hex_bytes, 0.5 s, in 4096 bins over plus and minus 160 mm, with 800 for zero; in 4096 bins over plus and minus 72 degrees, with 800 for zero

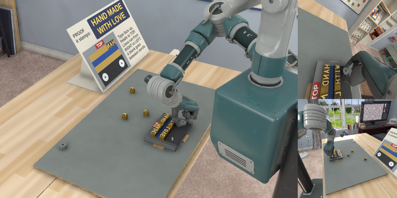R 120 835 1038, 2 100 2, 83 -3 56, 13, tips 12 26 124, 16 65 125, 6 44 71, -9 40 63, -21 39 57. Camera 885, 0 58 82, 100 0 0

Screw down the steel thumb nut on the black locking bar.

7FE80080380283817FD8181F8078017F48098028018008207FA7FF81F7FB80081E
